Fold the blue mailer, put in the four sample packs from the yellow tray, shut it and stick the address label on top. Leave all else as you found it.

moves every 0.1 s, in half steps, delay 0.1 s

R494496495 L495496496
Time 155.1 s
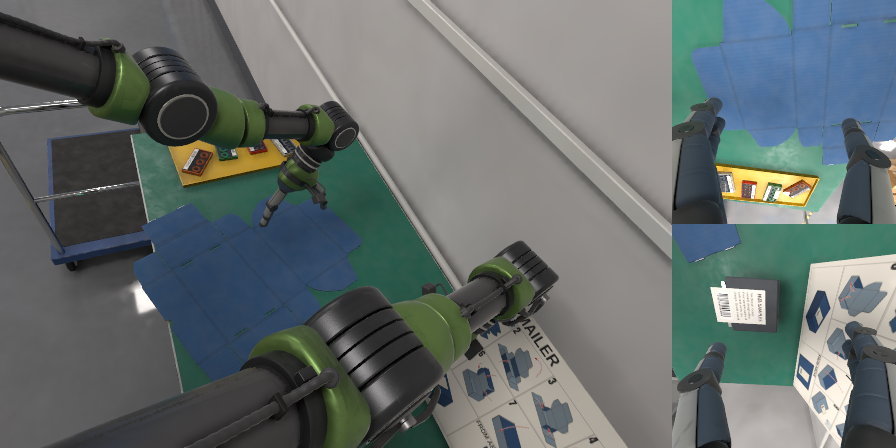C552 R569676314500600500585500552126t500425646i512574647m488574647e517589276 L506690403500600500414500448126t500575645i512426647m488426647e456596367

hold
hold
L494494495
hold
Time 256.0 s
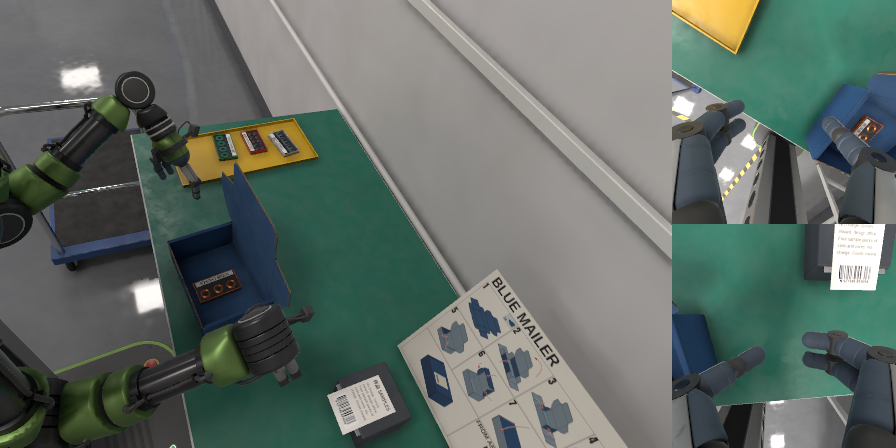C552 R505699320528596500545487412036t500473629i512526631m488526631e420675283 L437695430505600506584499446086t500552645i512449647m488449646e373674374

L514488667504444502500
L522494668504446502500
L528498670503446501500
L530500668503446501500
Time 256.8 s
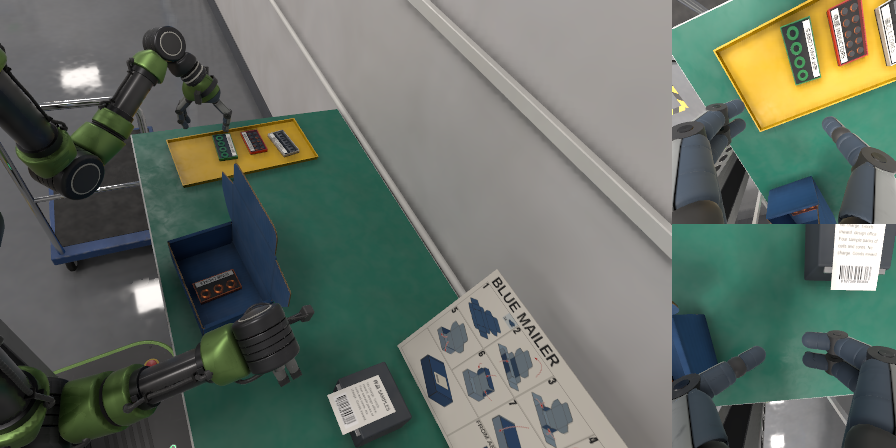C552 R504699320528596500545486412036t500473629i512526631m488526631e419675283 L445696482499600508600500504086t500552645i512449647m488449646e392672407

L550622567504444499500
L534600540504458499500
hold
L506522505
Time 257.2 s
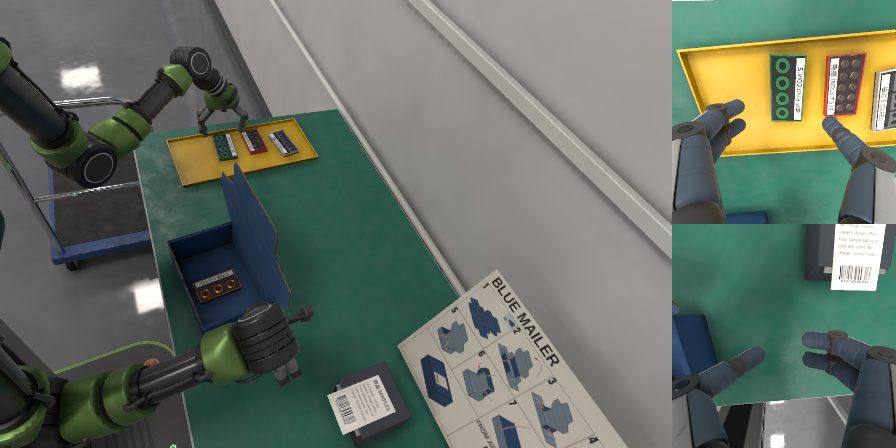C552 R505699320528596500545486412036t500473629i512526631m488526631e419675283 L453714493497600508595501533086t500552645i512449647m488449646e394671409

hold
hold
hold
L499528498491498497500t500495500i500504500m500505500
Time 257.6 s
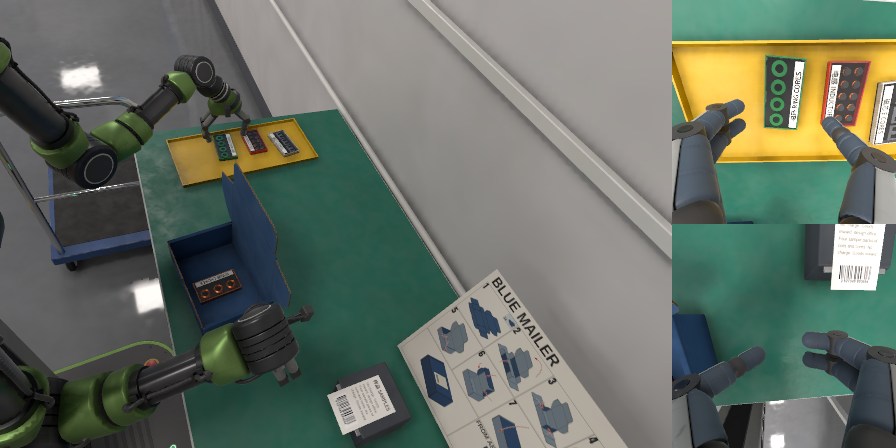C552 R504699320528596500545486412036t500473629i512526631m488526631e419675283 L453714493497599509594500534086t500552645i512449647m488449646e394671409

L498554497484496494500
L498578497481496493500t500495500i500504500m500505500
L498578497t500495500i500505500m500505500
L498558497493500497500t500495500i500505500m500504500
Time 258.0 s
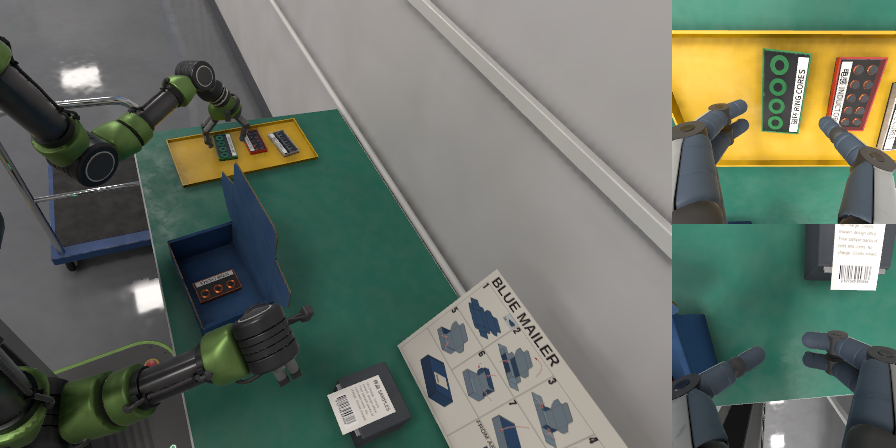C552 R504699320528596500545486412036t500473629i512526631m488526631e419675283 L453725493499600501594500535076t500547645i512454647m488455646e395670411

Lt500499500i500500499m500501500
Lt500495500i500503500m500504500
L498504497t500491500i500506500m500507500
Lt500490499i500507500m500508500
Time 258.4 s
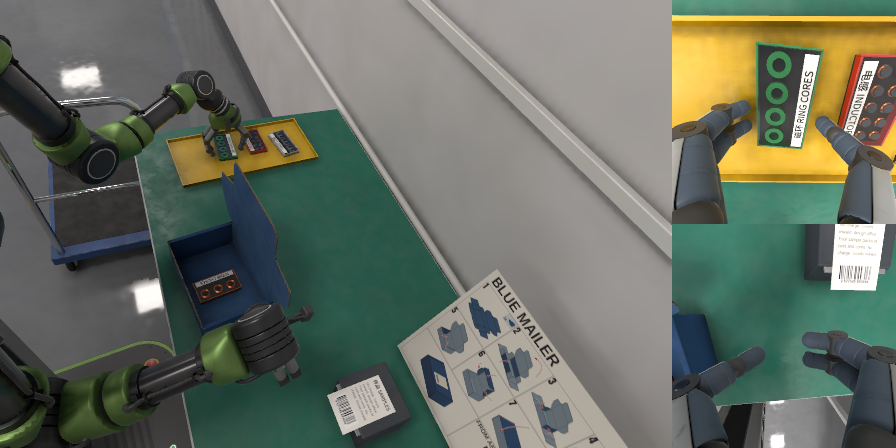C552 R504699320528596500545487412036t500473629i512526631m488526631e419675283 L453728493500600500594500535070t500543645i512456646m488457646e395670411

Lt500493499i500507500
L499502498t500490498i500510499m500510499
L501500497t500488498i500513499m500512499
L502498499i500512499m500512499
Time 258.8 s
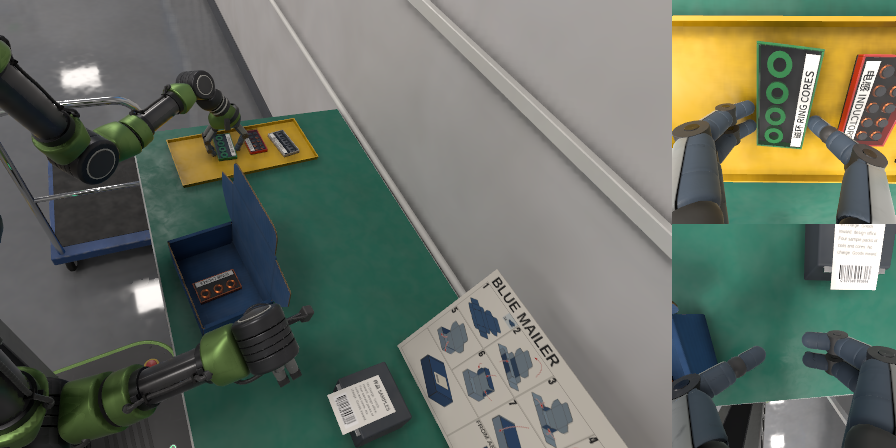C552 R504699320528596500545486412036t500473629i512526631m488526631e420675283 L453728493499600500594501535052t500533644i512464646m488463646e395670411

Lt500489498i500510499m500513498
hold
Lt500488498
Lm500512499
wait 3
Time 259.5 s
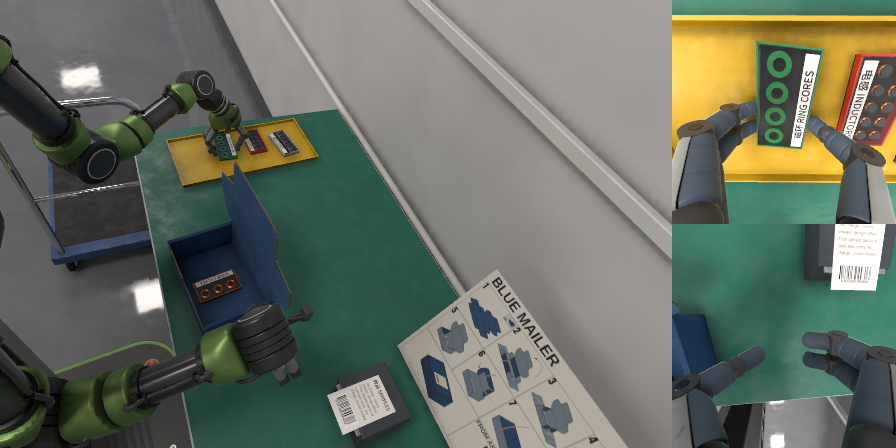C552 R504699320528596500545486412036t500473629i512526631m488526631e419675283 L453728493500600500594500535051t500533644i512465646m488465646e395670411

hold
L498500497
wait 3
L496444493506504501500
L491390487512512504500
L483344478520526508500
L468336464524538510500
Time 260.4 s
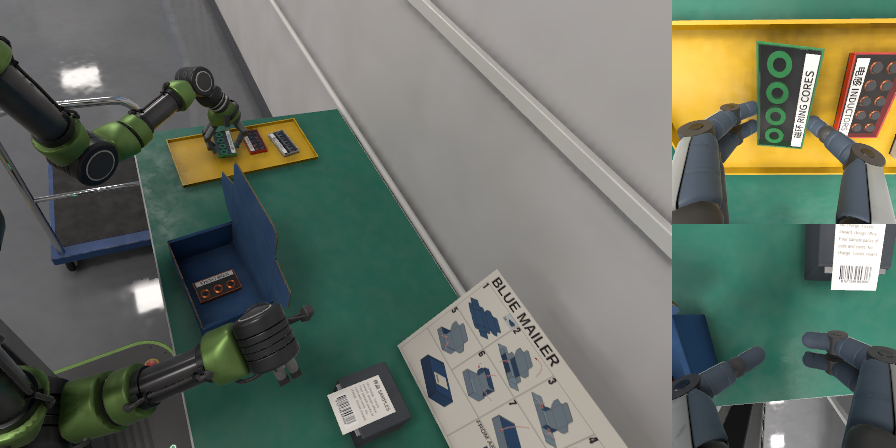C552 R505699320528596499545486412036t500473629i512526631m488526631e419675283 L452719492499600503595500532051t500533644i512465646m488465647e394671409

L455354437519548511500
L444382407513554508500
L445424373506558508500
L451460349502558506500
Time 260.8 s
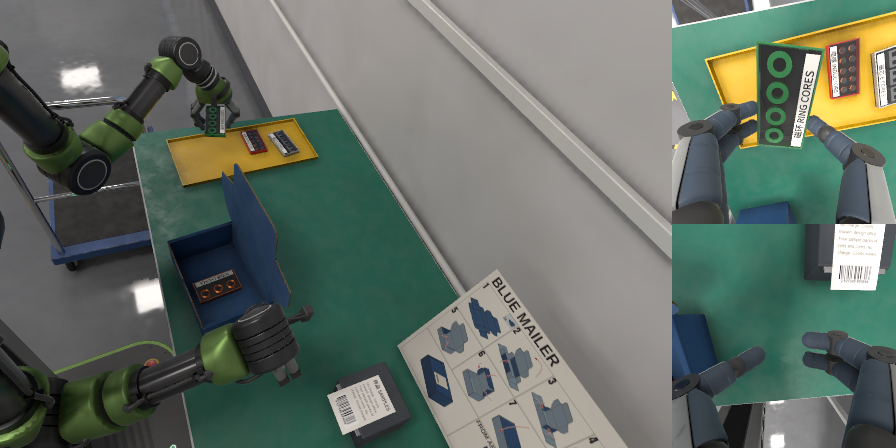C552 R504699320528596499545486412036t500473629i512526631m488526631e419675283 L445695479497599515600503502051t500533644i512465646m488465647e389673401

L460484334500558507500
L464494326497558507500
L468498324496558505500
L470504324495558506500
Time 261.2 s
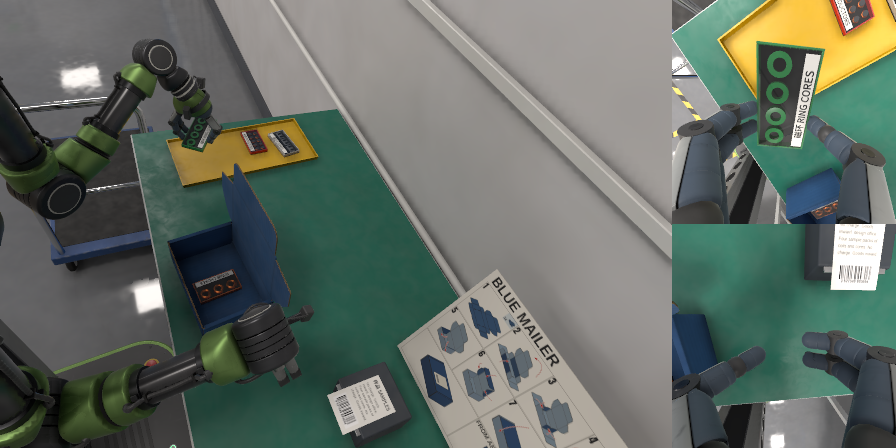C552 R504699320528596500545486412036t500473629i512526631m488526631e420675283 L439693456498599517597506475051t500533644i512465646m488465647e380675384

L483514325493558504500
L497528328493558504500
L514542331492558503500
L526552335492556503500
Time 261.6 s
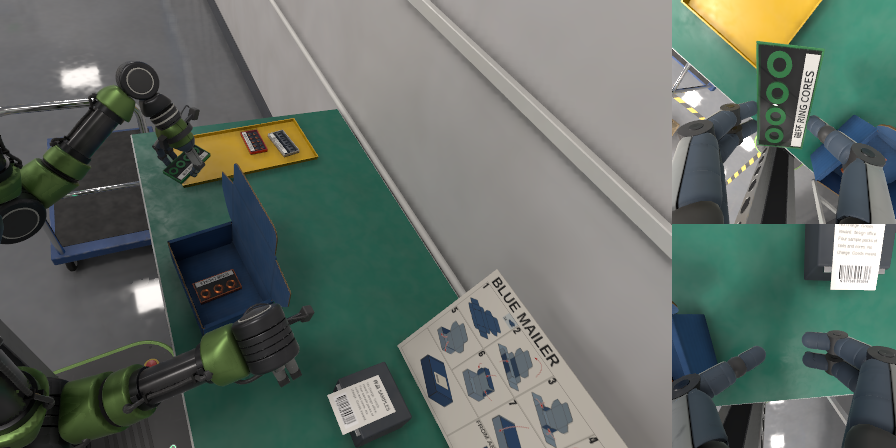C552 R505699320528596500545486412036t500473629i512526631m488526631e420675283 L437697425501599514581508442051t500533644i512465646m488465647e366673371

L541552339491552501500
L554546340491548501500
L569532345490540500500
L583520347491534497500
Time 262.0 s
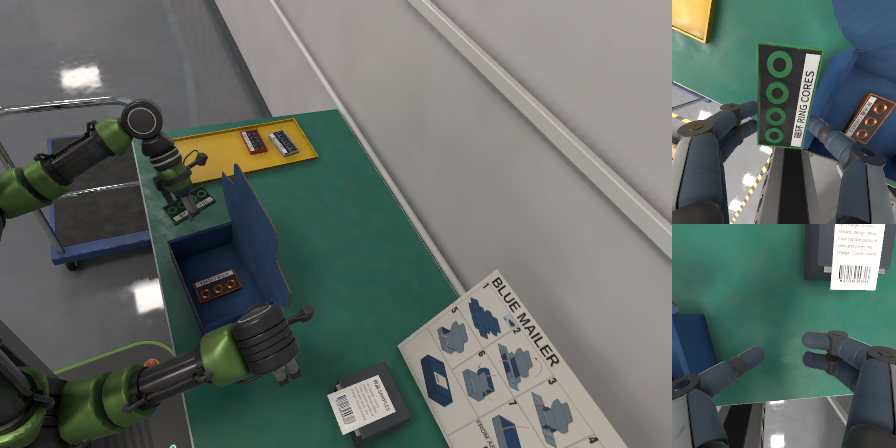C552 R504699320528596500545486412036t500473629i512526631m488526631e420675283 L444703402502599511565507424051t500533644i512465646m488465647e357672375

L592512351489528495500
L592508358488524493500
L566506395489518495500
L536502439
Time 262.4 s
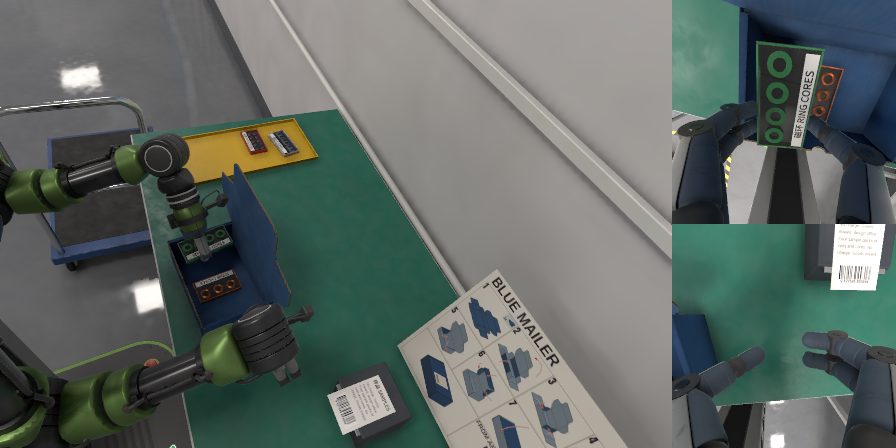C552 R505699320528596500545486412036t500473629i512526631m488526631e420675283 L459706377505600505551502414051t500533644i512465646m488465647e364674383

L513500477
hold
hold
hold
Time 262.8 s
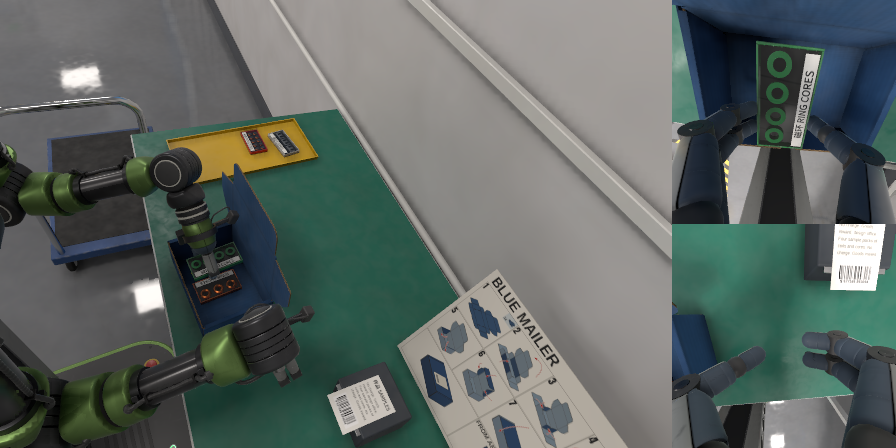C552 R504699320528596500545487412036t500473629i512526631m488526631e420675283 L461706374506600503549500413051t500533644i512465646m488465647e366674384

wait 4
L498500501
hold
hold
hold
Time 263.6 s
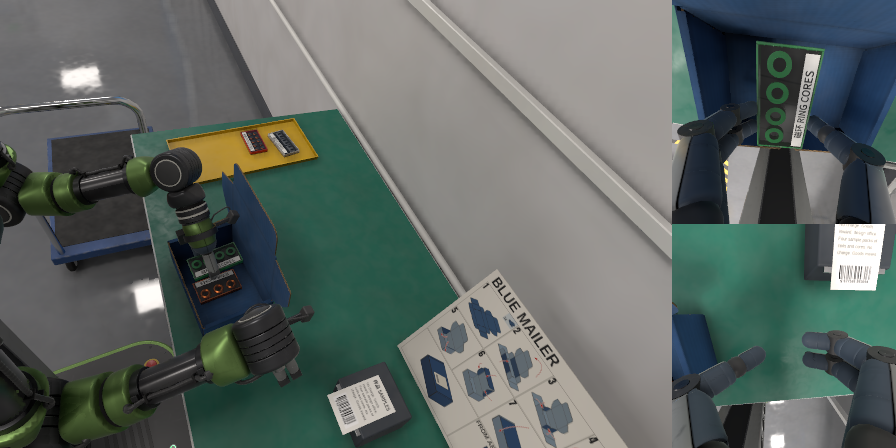C552 R505699320528596500545487412036t500473629i512526631m488526631e420675283 L461706374506600503549500413051t500533644i512465646m488465647e366674384

L501532494
L504568488499500503500
L505598487498500504500
L505604489496500505500
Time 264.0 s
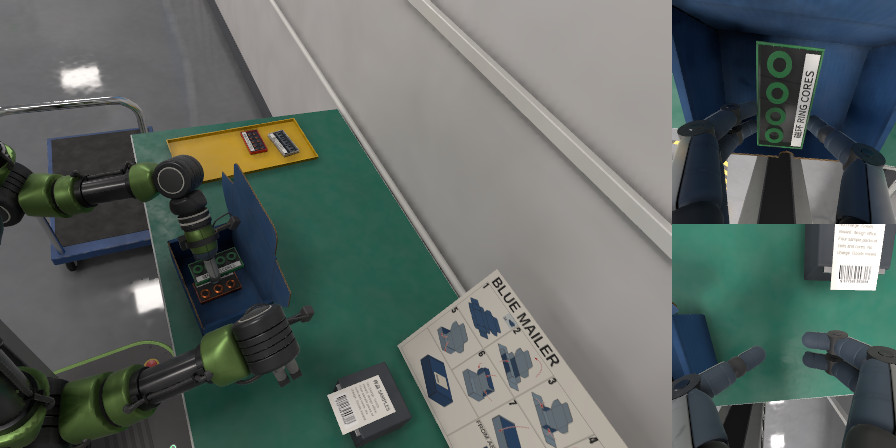C552 R505699320528596500545487412036t500473629i512526631m488526631e420675283 L462715373505600503549500413051t500533644i512465646m488465647e366674384

L503580493
L499552496
hold
hold
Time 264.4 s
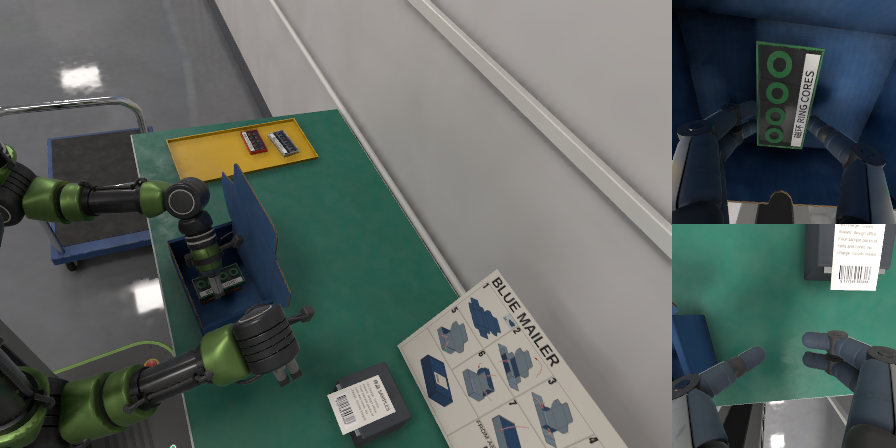C552 R505699320528596500545487412036t500473629i512526631m488526631e420675283 L462725372503600502549500413051t500533644i512465646m488465647e366674384

L497502499
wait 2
L497500499t500494499i500504500m500506499
L497498499t500499500i500500501m500500501
L497494499t500501500i500498500m500498500
L497482499t500503500i500497500m500497500
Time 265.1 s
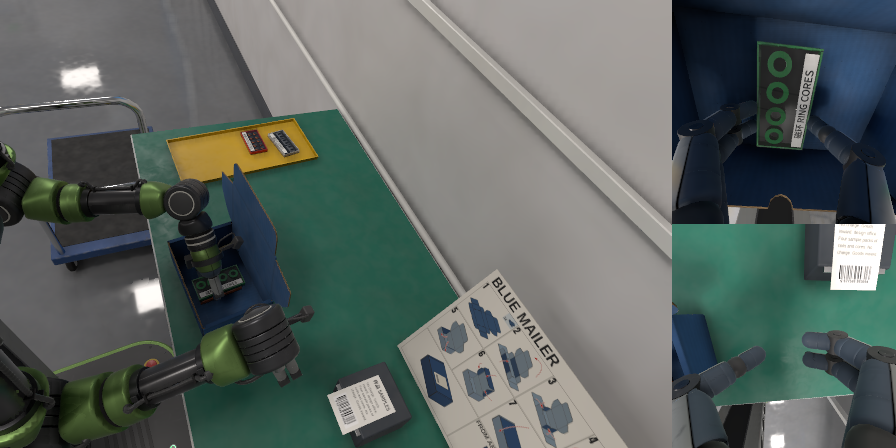C552 R505699320528596500545487412036t500473629i512526631m488526631e420675283 L462725372503600502549500413054t500534645i512463647m488463647e365674384

L498438501501498497500t500504500i500496500m500497500
L494394509502498496500t500510500i500493500m500493500
L473382538504494495500t500516501i500487500m500487500
L447400575504490495500i500489500
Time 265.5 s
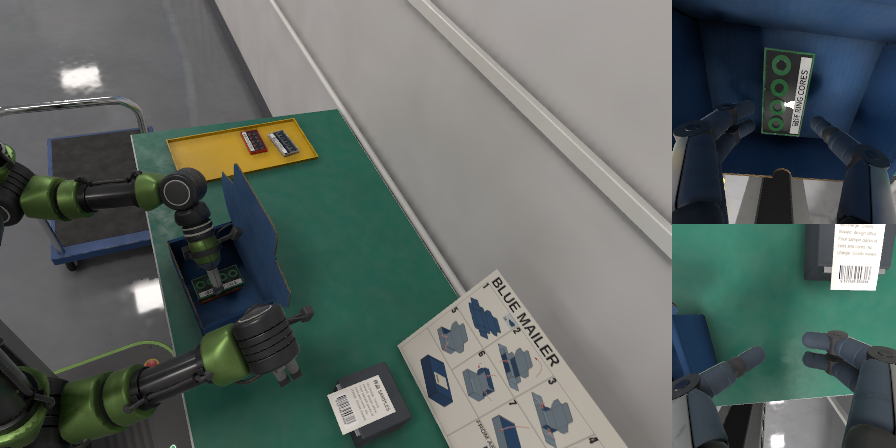C552 R505699320528596500545487412036t500473629i512526631m488526631e420675283 L460710375506600503551500414076t500547645i512454647m488454647e365674384

L423440608503484498500
L412468627502480499500
L409484637501476502500
L415484642501472502500
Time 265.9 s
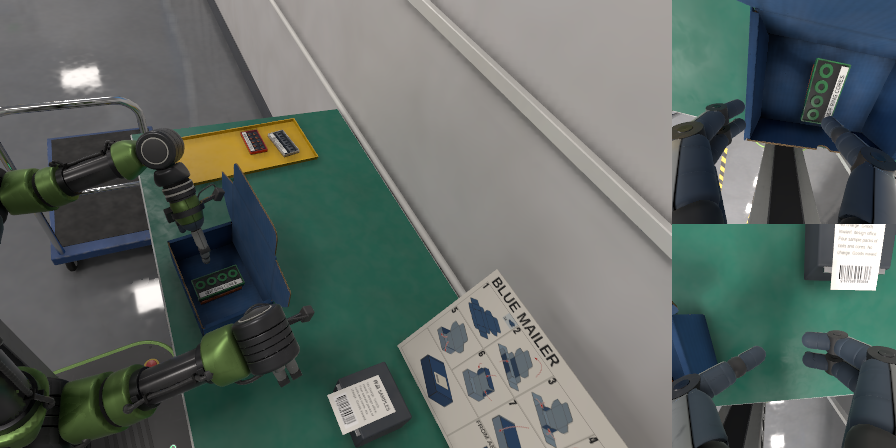C552 R504699320528596500545487412036t500473629i512526631m488526631e420675283 L447704395506600503560499420085t500552646i512449647m488449647e357672376

L427474646503466501500
L441462651503458501500
L453452655503452501500
L466450656503448501500
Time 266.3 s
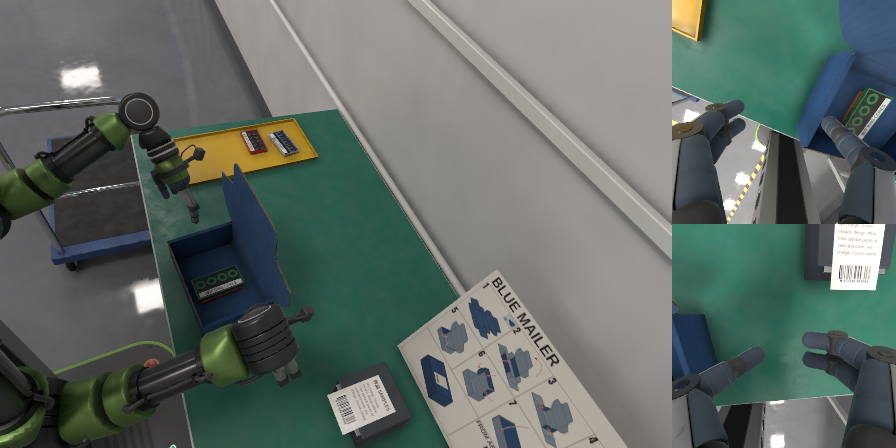C552 R504699320528596500545487412036t500473629i512526631m488526631e420675283 L439699416506600505574499433086t500552646i512449647m488449647e364672369

L487456659504446502500
L511468662504446502500
L535482662504446502500
L553490660503446501500
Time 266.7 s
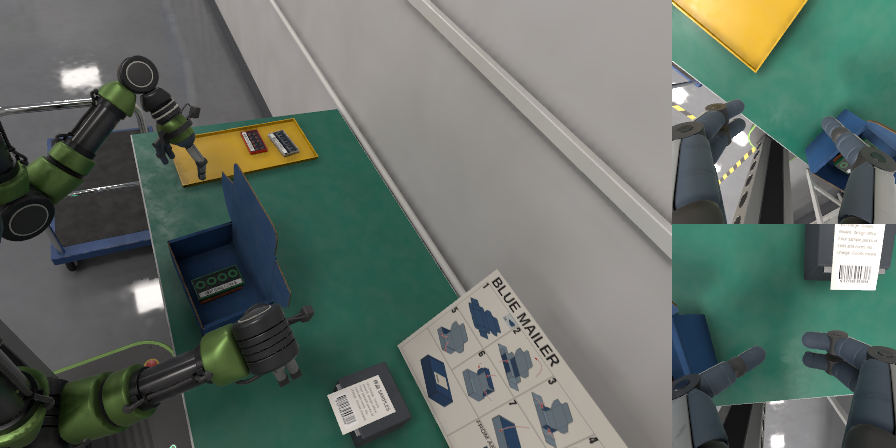C552 R504699320528596500545487412036t500473629i512526631m488526631e420675283 L439694442504600507590500457086t500552646i512449647m488449647e378675381

L563496658503446501500
L565498656503446501500
L567498655503448501500
L567498655504448499500
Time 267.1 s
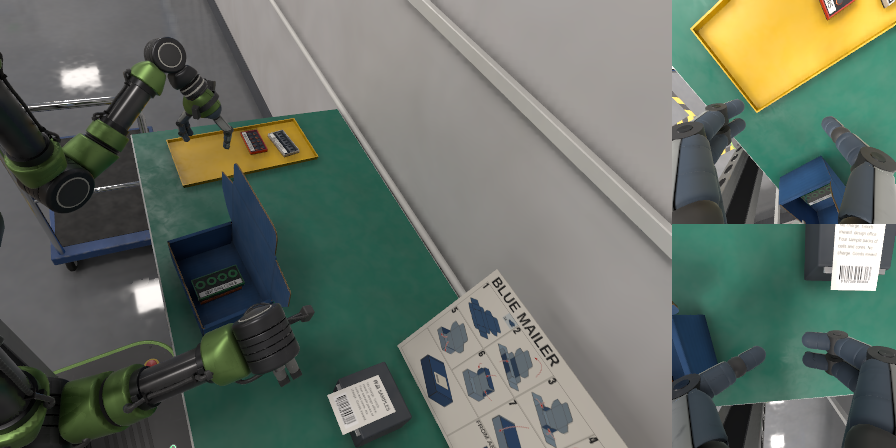C552 R505699320528596500545487412036t500473629i512526631m488526631e420675283 L451693470500600508599501489086t500552646i512449647m488449647e389673399

L571500655503446498500
L573508651503446498500
L581536631504444499500
L587566607504444499500
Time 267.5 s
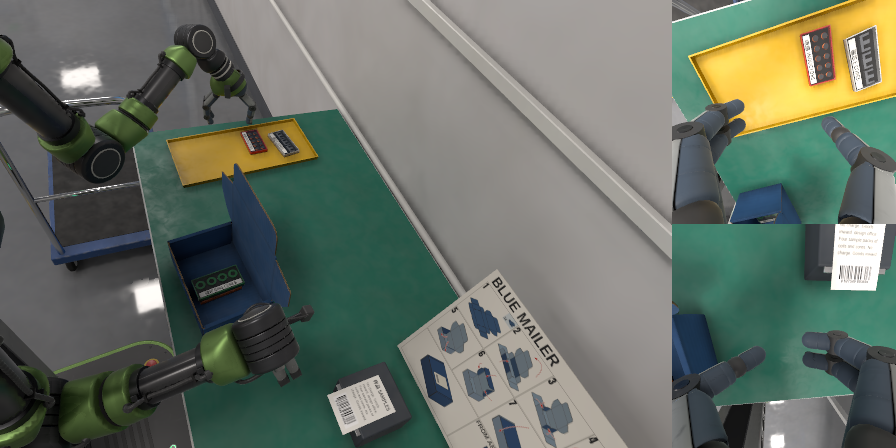C552 R504699320528596500545486412036t500473629i512526631m488526631e419675283 L461695491498600508599501515086t500552646i512449647m488449647e400668415

L584604578504444499500
L573620554504448499500
L550596531504462499500
hold
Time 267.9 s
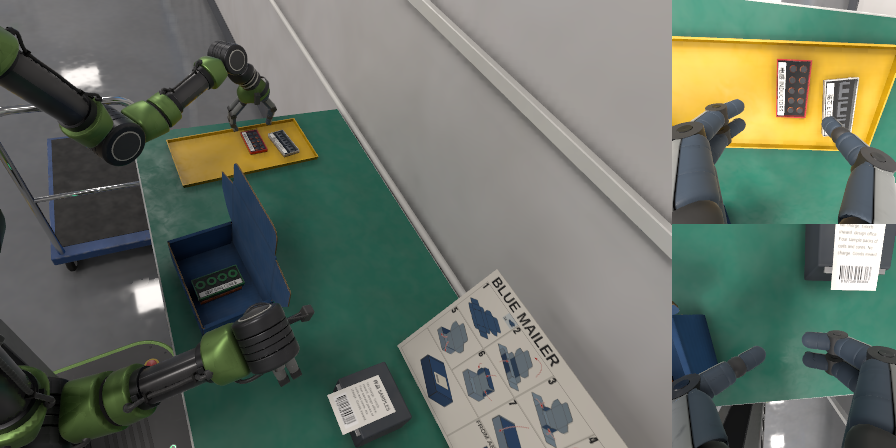C552 R505699320528596500545486412036t500473629i512526631m488526631e419675283 L473712502495600508590501543086t500552646i512449647m488449647e408663421

L509520503
hold
hold
hold
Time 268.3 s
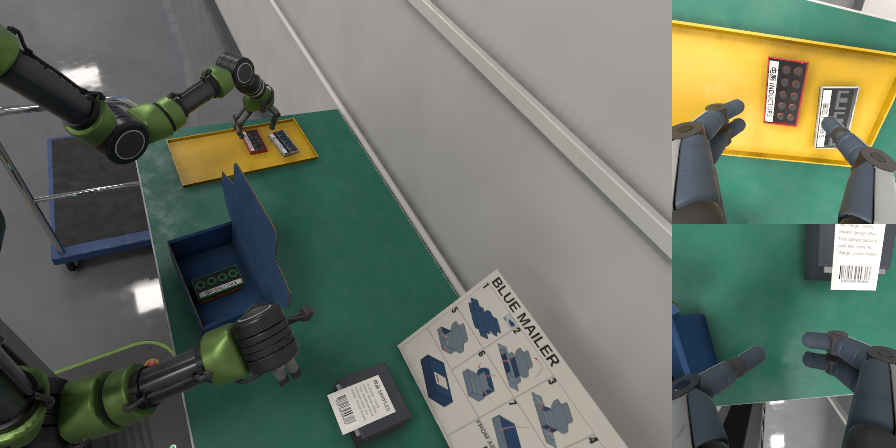C552 R504699320528596500545486412036t500473629i512526631m488526631e419675283 L475714503495599509589500546086t500552646i512449647m488449647e409663421

hold
hold
L497524502492504496500t500496500i500504500m500504500
L495550506484508491500t500495500i500505500m500505500
L493572507483508492500
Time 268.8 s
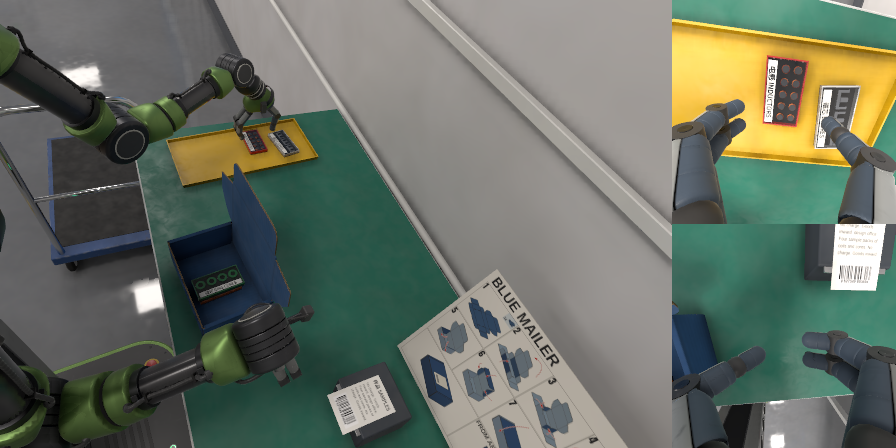C552 R504699320528596500545487412036t500473629i512526631m488526631e419675283 L474719503498600504590500544079t500548646i512452647m488452647e409662423

L495576506487504492500t500495500i500505500m500505500
L496556501t500496500i500505500m500505500
L497530499i500503500m500503500
Lt500498500i500502500m500502500
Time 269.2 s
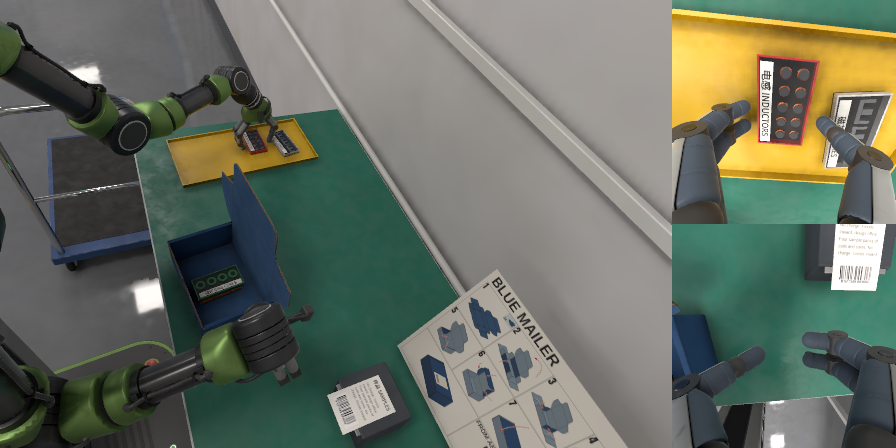C552 R505699320528596500545486412036t500473629i512526631m488526631e419675283 L474728504500600500590500543071t500544646i512457647m488457647e409661426

Lt500495500i500503500m500503500
Lt500491499i500507500m500507500
Lt500501500i500501500m500501500
Lt500494500i500507500m500507500
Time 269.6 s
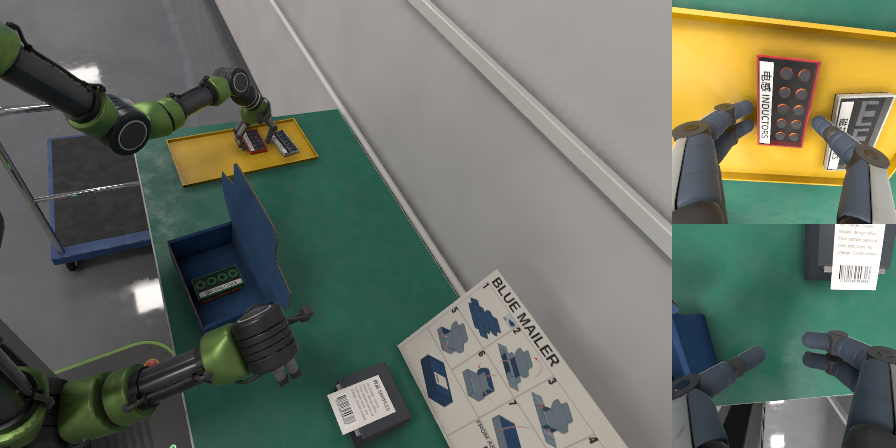C552 R504699320528596500545486412036t500473629i512526631m488526631e419675283 L474728504500600500590500543063t500540645i512460647m488460647e409660426

Lt500495500i500512500m500512500
Lt500489500
Lt500497500i500503500m500503500
Lt500491498i500504499m500504499
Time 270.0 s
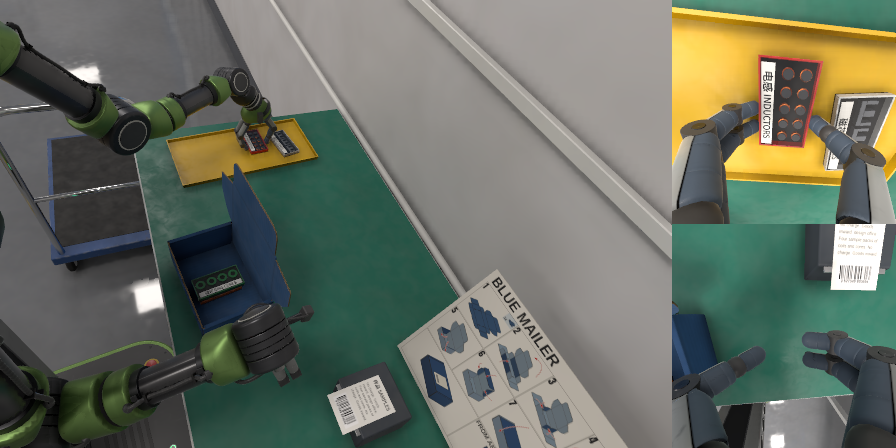C552 R504699320528596500545486412036t500473629i512526631m488526631e419675283 L474728504500600500590500543053t500535646i512465647m488466647e409660426

Lt500486496i500508498m500508498
hold
L498500497t500486497i500511498m500511498
Lt500487498
hold
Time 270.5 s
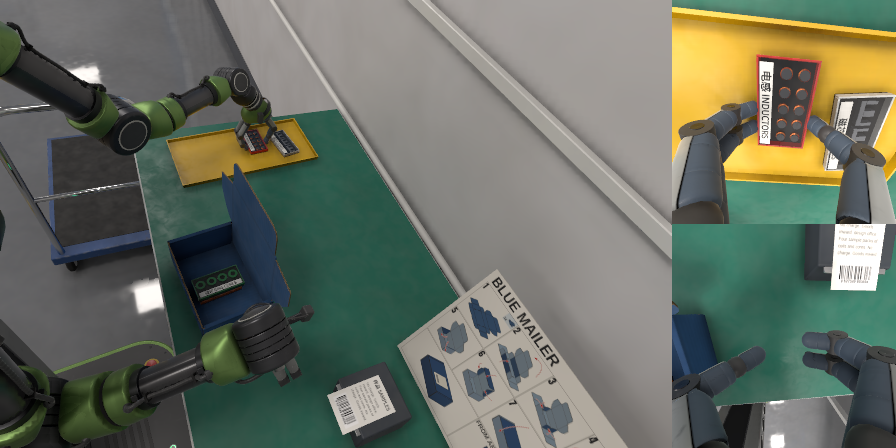C552 R504699320528596500545486412036t500473629i512526631m488526631e419675283 L474728503500600500590500543051t500534645i512465646m488466646e409661426

hold
hold
L496450493503506501500
L489398491506510501500
L478354481511522502500
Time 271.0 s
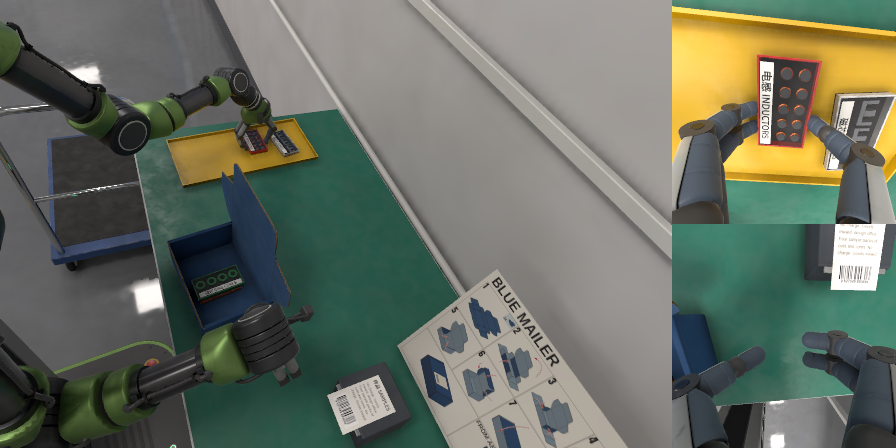C552 R505699320528596499545486412036t500473629i512526631m488526631e419675283 L474725503500600500591500542051t500534645i512466646m488466646e408662424

L461346468513530505500
L442358450513540505500
L427378431511546505500
L420414404505550504500
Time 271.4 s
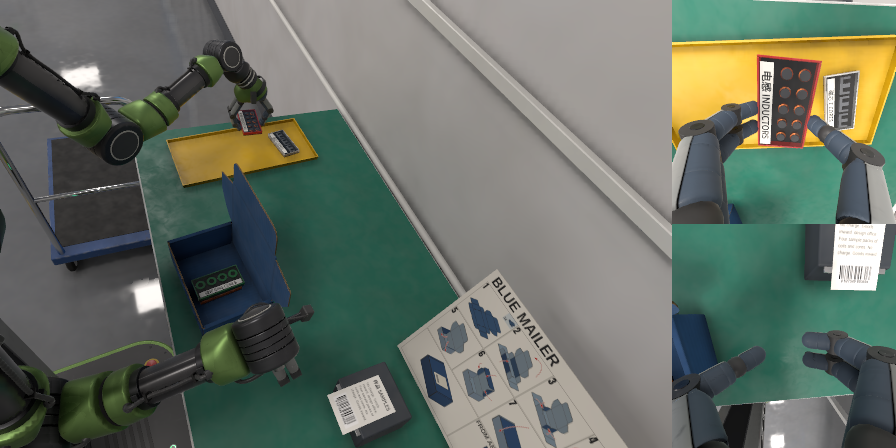C552 R504699320528596500545486412036t500473629i512526631m488526631e419675283 L466700497499600509597499523051t500534645i512466646m488466646e403666418

L421446380501552502500
L425474360498552501500
L428488351498550501500
L432496346497550502500
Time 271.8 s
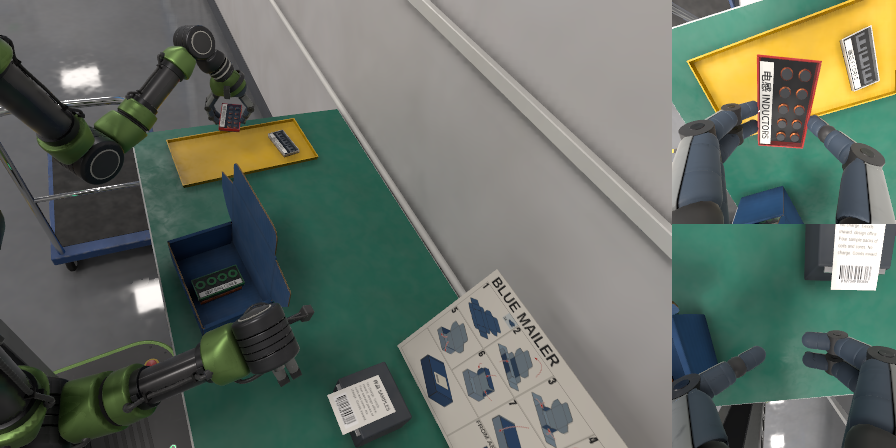C552 R504699320528596499545486412036t500473629i512526631m488526631e419675283 L455693480501599510600499498051t500534645i512466646m488466646e393672405

L434498346497550502500
L434498346497552502500
L434500346497550499500
L438502344497552499500
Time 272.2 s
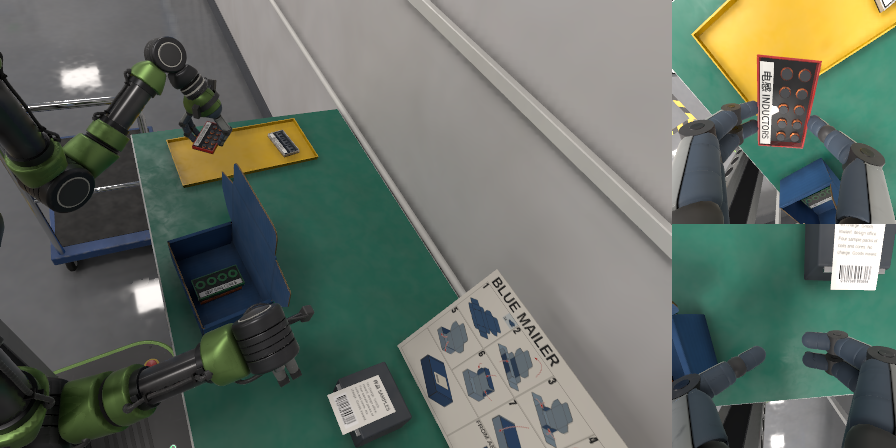C552 R505699320528596500545486412036t500473629i512526631m488526631e420675283 L443693453503600509595500467051t500534645i512466646m488466646e382675388

L447508343497552499500
L468520343497552502500
L491534344497552502500
L514546346497550502500
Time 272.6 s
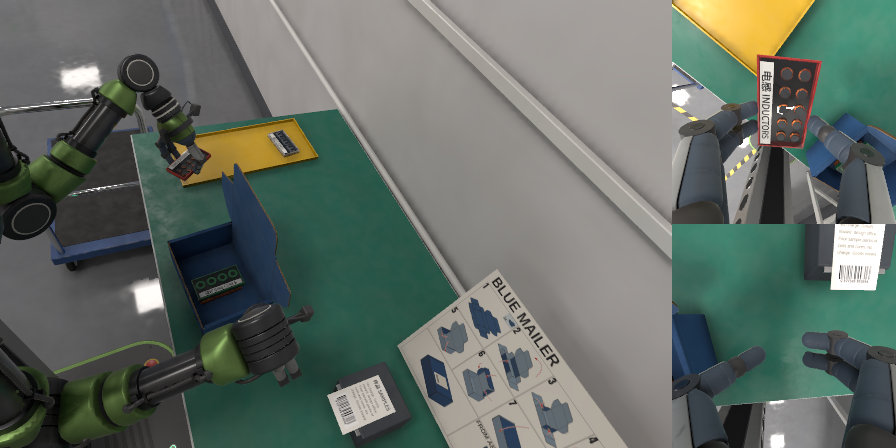C552 R504699320528596500545486412036t500473629i512526631m488526631e420675283 L437696428505600507582501442051t500534645i512466646m488466646e370674372

L527550347497550499500
L542546348497544499500
L556538351497540499500
L571526355497532499500
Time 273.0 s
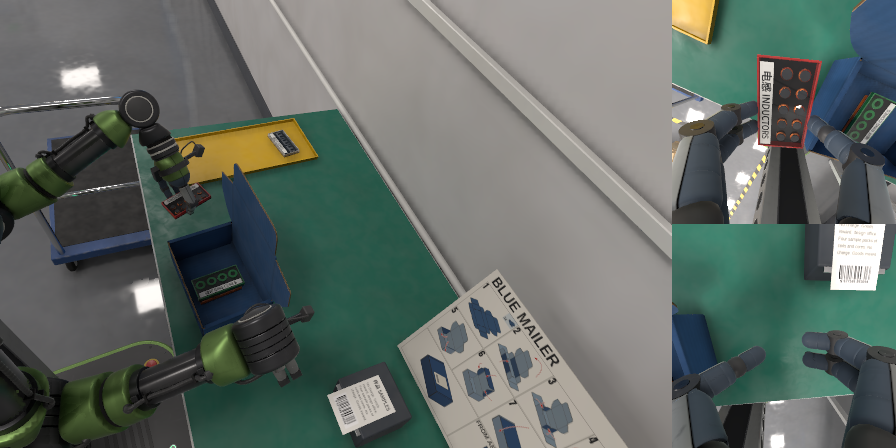C552 R504699320528596500545486412036t500473629i512526631m488526631e420675283 L443703404505600506564501424051t500534645i512466646m488466646e358672371

L580518358497528499500
L588510358497524499500
L586506367497522499500
L562504400
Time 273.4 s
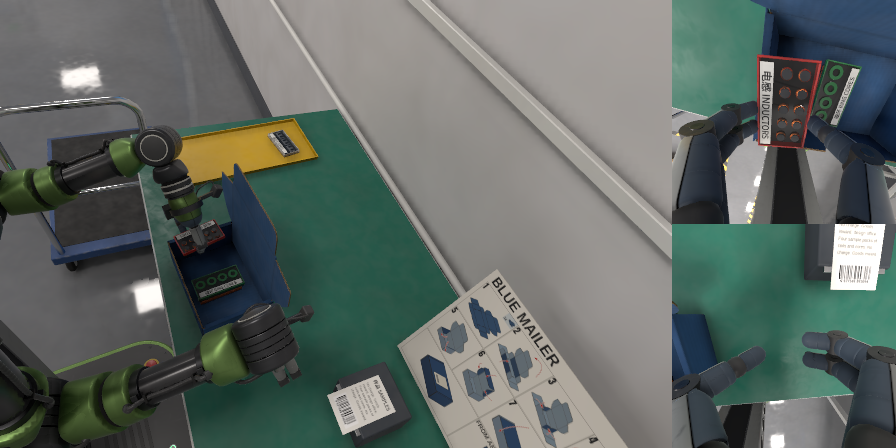C552 R504699320528596500545486412036t500473629i512526631m488526631e420675283 L454706384505600505554501416051t500534645i512466646m488466646e362673382

L536500442
hold
hold
hold
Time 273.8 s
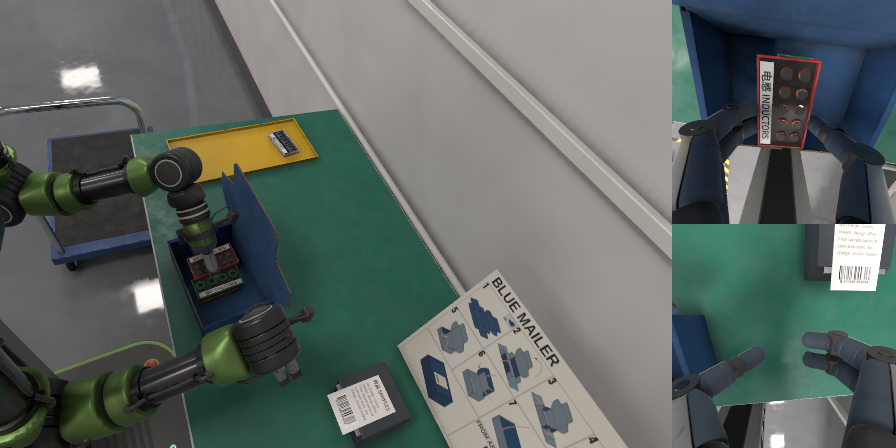C552 R505699320528596500545487412036t500473629i512526631m488526631e420675283 L461706374505600504550501413051t500534645i512466646m488466646e366674384

L497500499499500498500
hold
hold
hold
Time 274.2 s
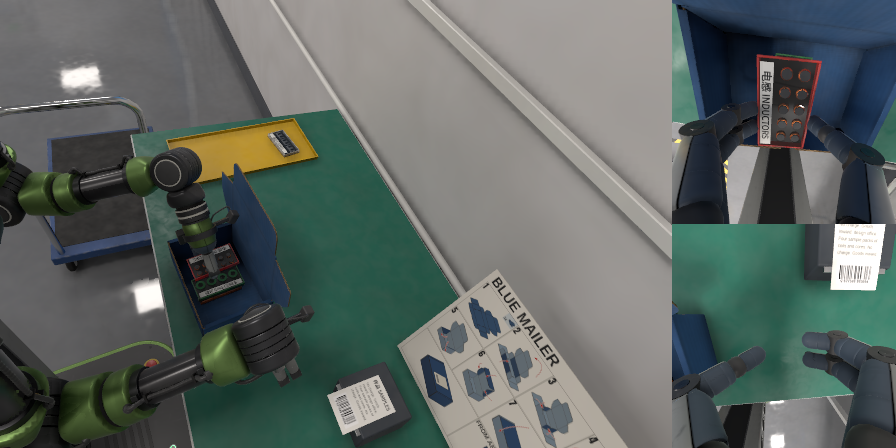C552 R505699320528596500545487412036t500473629i512526631m488526631e420675283 L461706374506600503550500413051t500534645i512466646m488466646e366674384

L503528493
L507556488498500501500
L509582484498500504500
L507586488496500505500
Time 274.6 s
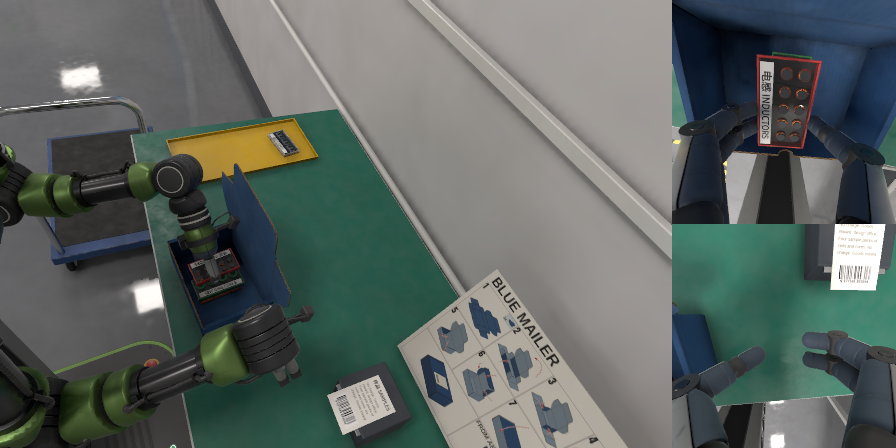C552 R505699320528596500545487412036t500473629i512526631m488526631e420675283 L462713373505600503550500413051t500534645i512466646m488466646e365674384

L504568492
L499544496
L499522498
hold
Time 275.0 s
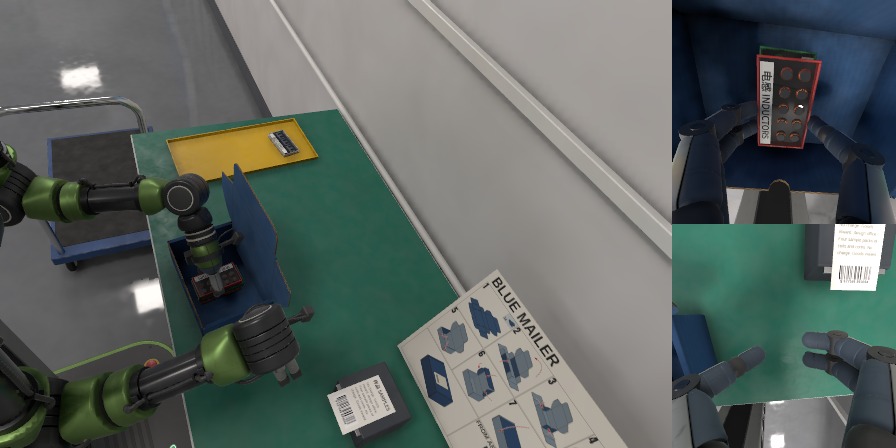C552 R505699320528596500545487412036t500473629i512526631m488526631e420675283 L462722372503600501550500413051t500534645i512466646m488466646e366674384

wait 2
L497500499t500490498i500508499m500508499
L497498499t500497500i500503500m500503500
L497494499t500501500i500499500m500499500
L497482499t500502500i500498500m500498500
L495440503503500498500t500503500i500497500m500497500
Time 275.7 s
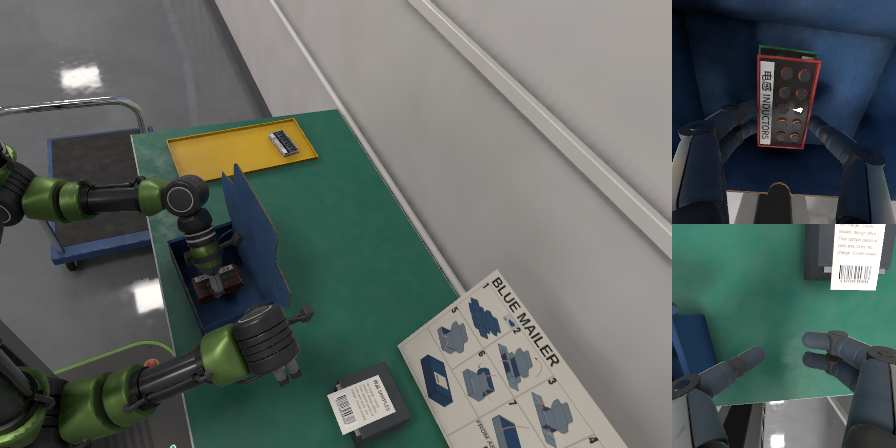C552 R505699320528596500545487412036t500473629i512526631m488526631e420675283 L462722372503600501550500413054t500535645i512464646m488465646e366674384

L487400513504498495500t500504500i500496500m500496500
L465396548504494495500t500512500i500488500m500488500
L439420585502488496500t500515500i500487500m500487500
L420456614502484499500m500489500
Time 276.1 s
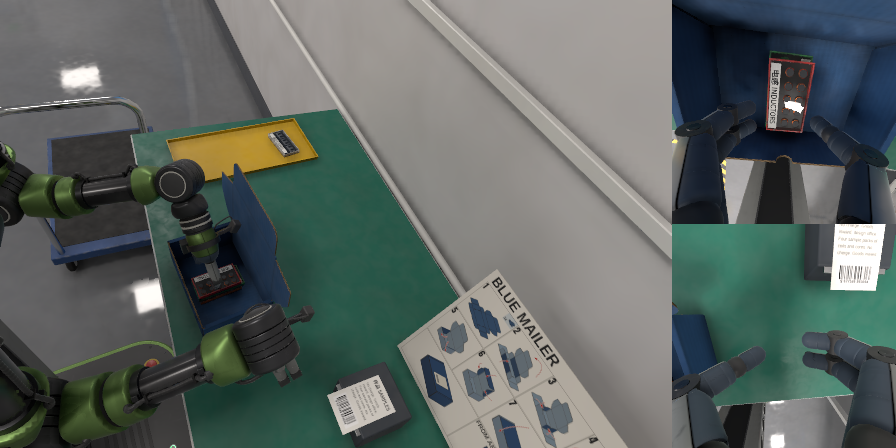C552 R505699320528596500545487412036t500473629i512526631m488526631e420675283 L458707378506600503552500415074t500546645i512455647m488455647e363674383

L412478630502482499500
L412486637503478501500
L417484641503474501500
L431472644503468501500i500499500
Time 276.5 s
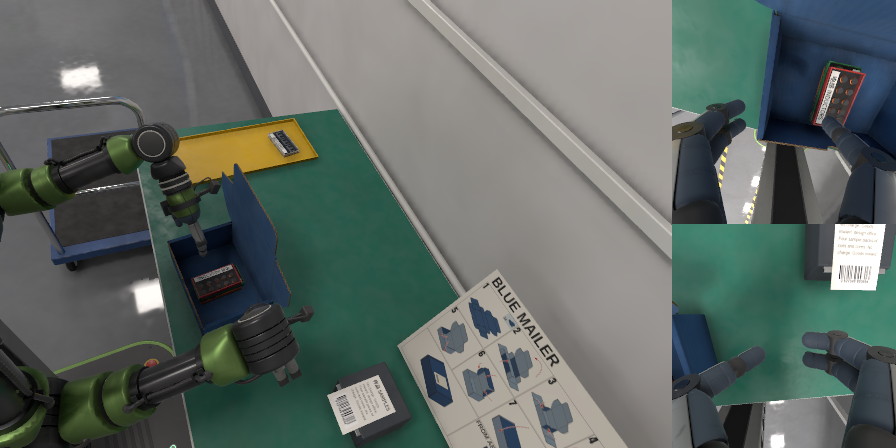C552 R504699320528596500545487412036t500473629i512526631m488526631e420675283 L447704397507600504560499420085t500552645i512450646m488449646e357672372

L446460648503462501500
L461450652503456501500
L476450654501452502500
L508458651501450502500
